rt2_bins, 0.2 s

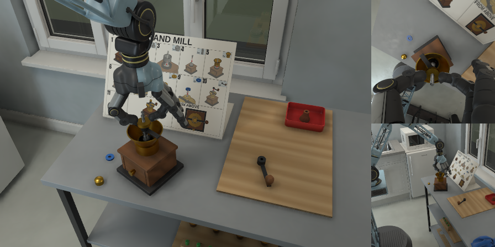R 699 2 188, 0 1 -100, 54 -84 0, 25, tips 0 -27 159, 30 99 175, 0 22 160, -30 99 175. Base. Camera 107 -351 769, 70 28 -66, 35 -94 -3

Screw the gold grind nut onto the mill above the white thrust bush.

0 127 128 128 128 128 56 235 128 128 128 128 128 128 128 128 128 128 128 128 128 128 128
